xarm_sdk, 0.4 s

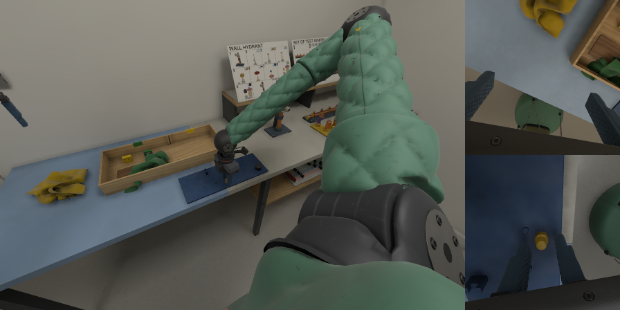R 521 -383 818, 0 0 -100, -100 6 0, 29. L 857 158 1147, 0 0 -100, 0 -100 0, 110. Head -42 41. Camera 126 -59 1409, 56 -50 -66, -67 -74 0
right.set_servo_cartesian([521.0, -383.3, 817.9, -179.9, 0.2, -93.4])
right.set_gripper_position(225)
left.set_servo_cartesian([857.2, 158.3, 1146.7, -179.9, 0.1, 0.0])
left.set_gripper_position(850)
head.move(-42.0, 40.9)

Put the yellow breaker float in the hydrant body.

right.set_servo_cartesian([520.4, -383.3, 817.4, -179.9, 0.2, -93.4])
right.set_gripper_position(1)
left.set_servo_cartesian([857.2, 158.0, 1146.7, -179.8, 0.1, 0.0])
